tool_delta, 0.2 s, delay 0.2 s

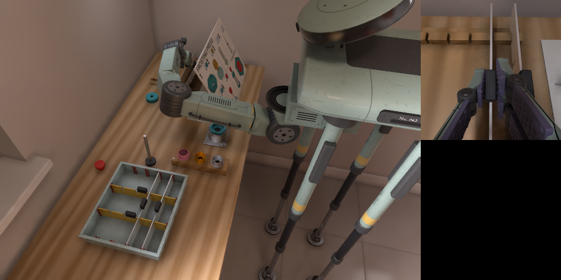R -109 853 1281, 17 71 68, 97 0 -24, 11. Base. Camera 910, 0 74 67, 100 0 0

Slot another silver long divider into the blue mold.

R504500496500500500489
